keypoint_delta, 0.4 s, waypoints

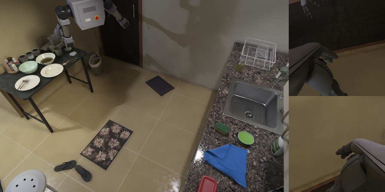R -547 964 2518, -37 41 83, -75 -66 -1, 96, tips 15 -12 123, 26 105 124, 5 106 125, -16 106 122, -40 102 103. L -1024 1093 2222, -52 36 78, -76 21 -61, 96, tips 15 12 123, 26 -105 124, 5 -106 125, -16 -106 122, -40 -102 103. Base. Camera 1392, 0 73 69, 100 0 0

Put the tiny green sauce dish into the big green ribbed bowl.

R517518473550501493504586473t500500500i500500500 L519547466510524492535591462t500500500i500500500m500500500 B500500500
